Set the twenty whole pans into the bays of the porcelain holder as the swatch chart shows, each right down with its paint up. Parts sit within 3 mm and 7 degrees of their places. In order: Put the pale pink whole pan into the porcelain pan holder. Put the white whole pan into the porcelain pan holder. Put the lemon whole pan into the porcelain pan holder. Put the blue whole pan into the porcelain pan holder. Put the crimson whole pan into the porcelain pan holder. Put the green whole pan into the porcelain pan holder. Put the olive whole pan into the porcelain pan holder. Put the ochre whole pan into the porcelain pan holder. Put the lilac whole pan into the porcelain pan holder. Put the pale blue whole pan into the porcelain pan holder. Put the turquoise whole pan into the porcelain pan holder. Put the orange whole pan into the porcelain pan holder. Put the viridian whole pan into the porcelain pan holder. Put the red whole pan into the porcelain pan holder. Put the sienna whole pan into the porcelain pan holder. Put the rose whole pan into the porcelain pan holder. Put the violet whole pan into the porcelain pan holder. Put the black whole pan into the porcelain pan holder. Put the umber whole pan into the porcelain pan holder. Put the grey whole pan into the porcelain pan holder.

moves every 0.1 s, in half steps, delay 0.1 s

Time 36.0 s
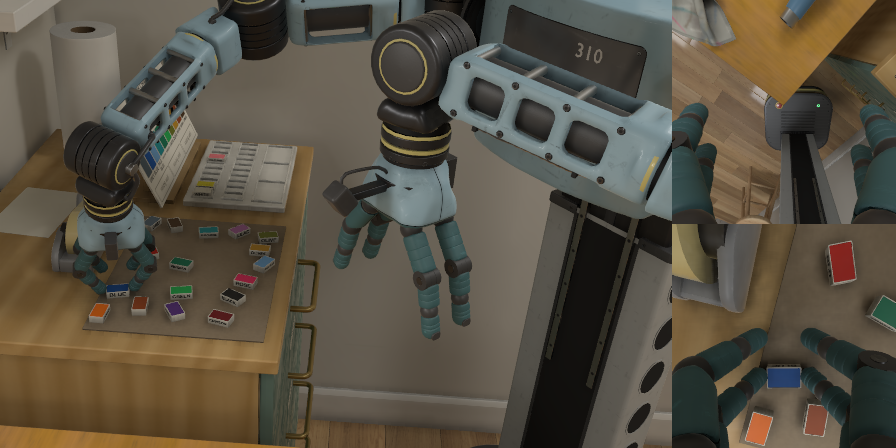C530 R437657480493595530597500523024t519480631i519520631m481522631r481478631e480576523 L524606407500600500441500581112t519566631i519434631m481434631r481566631e589562369

Rt500509497i500486495m500484494r500516494
hold
R504494502t500502499i500496498m500487495r500513495
R507476504t500494502i500511504m500498500r500502500
R515456510500502500500t500491503i500514505m500500501r500501501
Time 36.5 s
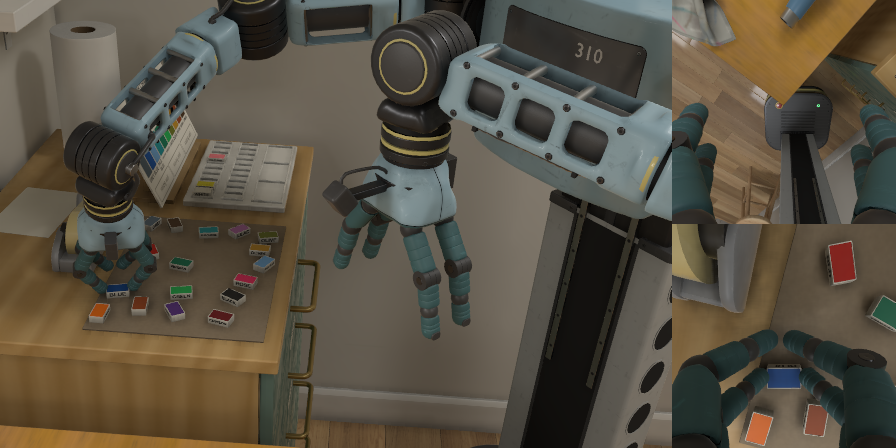C530 R437656480493595530597500523003t519488628i519507626m481520631r481479631e480576524 L524606407500600500441500581112t519566631i519434631m481434631r481566631e589562369

R539444530500506500500i500512504e497466548
R564444555500512500500e503462583
R583452583500514500500e511468610
R589464604501516498500m500497499r500502499e523476623 Le496498503
R583476621501516498500
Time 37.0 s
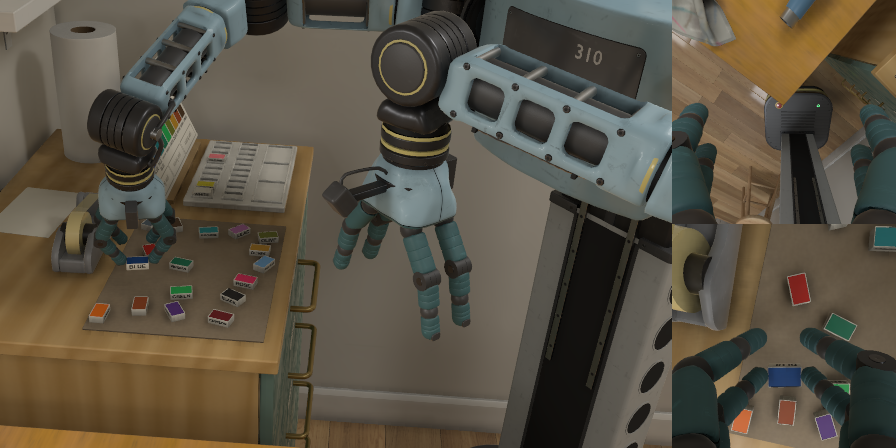C530 R446646489494595530598501518025t519479631i519520631m481522632r481478632e482569542 L524606406500600500441500581112t519566631i519434631m481434631r481566631e590562369

R571486631501516498500r500503499
R559494636502518496500m500497499r500503499
R551500638502520496500m500497499
R545504640502518496500
R544506643501516498500m500496499
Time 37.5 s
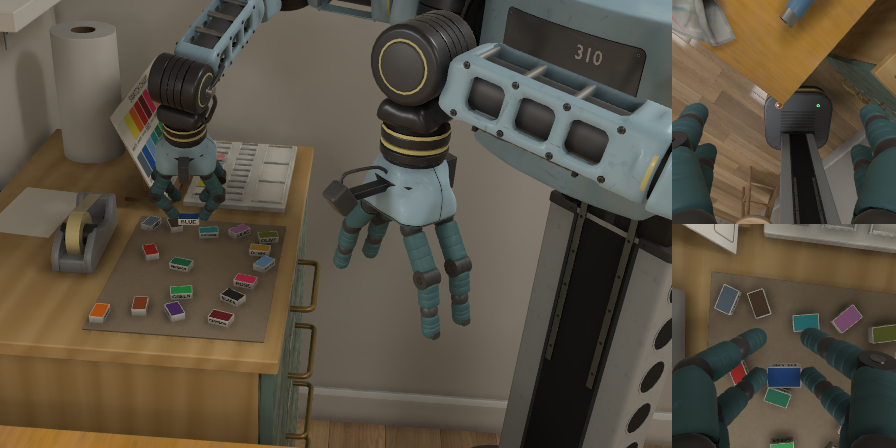C530 R459644516498595530600501506025t519479631i519520631m481522632r481478632e494570568 L524606407500600500441500581112t519566631i519434631m481434631r481566631e590562369

R543508645503512499500r500504499
R541510644503510499500
R540516637503508499500m500496498
R537520626r500504498
R530526597500504500500
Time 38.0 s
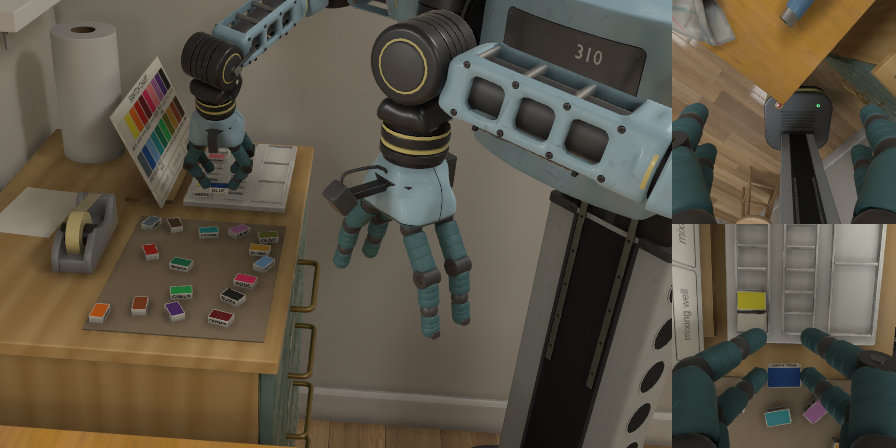C530 R467647545501595530600500498025t519479631i519520631m481521631r481478631e515574586 L524606407500600500441500581112t519566631i519434631m481434631r481566631e589562369

R521526570502504501500m500496499
R511520538r500505499
Rm500495499e510508503
hold
R504500502500500500500
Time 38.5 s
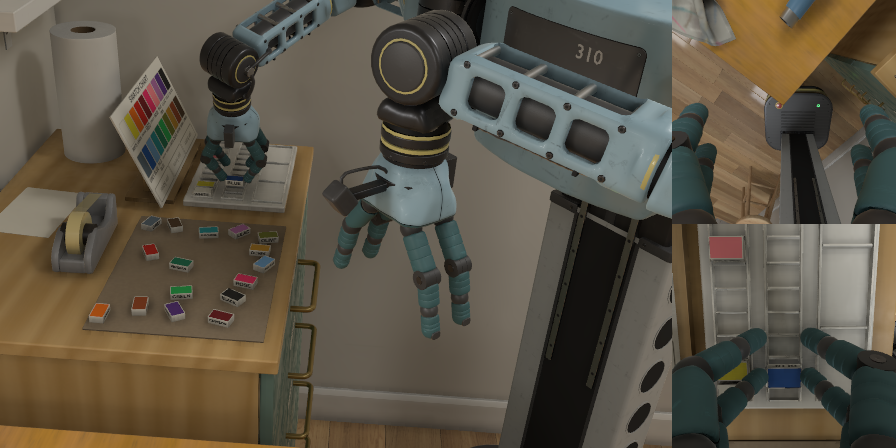C530 R470651556501595531600500496025t519479631i519520631m481521631r481479631e522575589 L524606407500600500441500581112t519566631i519434631m481434631r481566631e589562369

hold
hold
hold
R501502498m500494499
R499506497r500506499
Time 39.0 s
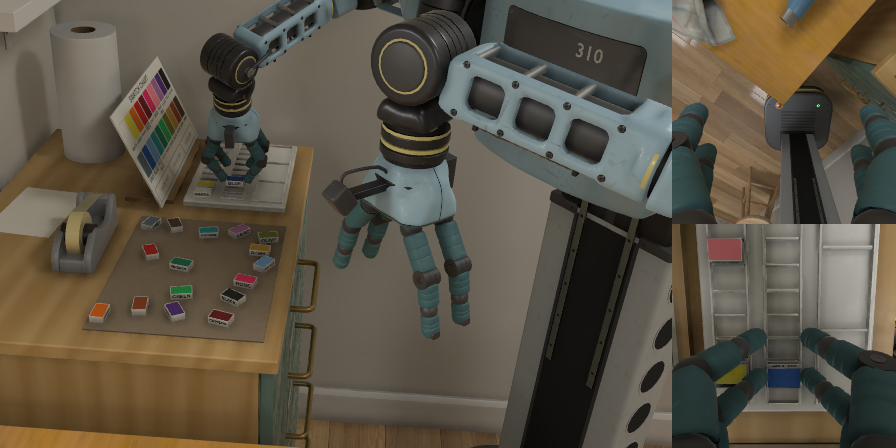C530 R470651556501595531600500496025t519479631i519520631m481521631r481479631e522575589 L524606407500600500441500581112t519566631i519434631m481434631r481566631e589562369

R499510497
R501512498m500494499
R503512499
R503512499m500494499
hold
